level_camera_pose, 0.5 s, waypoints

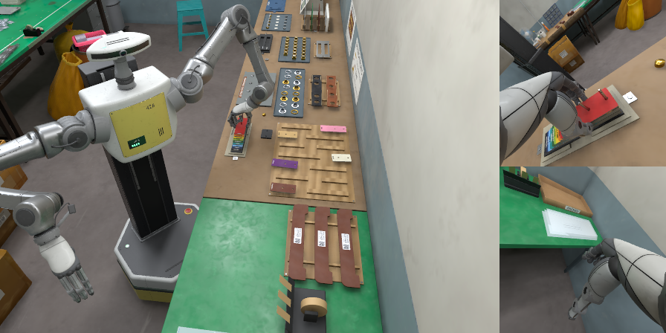R -509 948 559, 0 100 0, 62 0 -78, 104, tips 9 -10 133, 25 112 135, 7 113 135, -11 113 131. L -63 1091 1484, 0 100 0, 99 0 -11, 45, tips 13 -19 134, 26 -80 135, 7 -81 135, -11 -47 60. Base. Camera 1139, -1 68 73, 100 2 0
R373737390500600500562500422104t500500500i500500500m500500500r500500500 L484773621500600500599500489045t500500500i500500500m500500500r500500500 B500500500

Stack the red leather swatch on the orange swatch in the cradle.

L484773621500600500599500489047t500501500i500499500m500499500r500501500
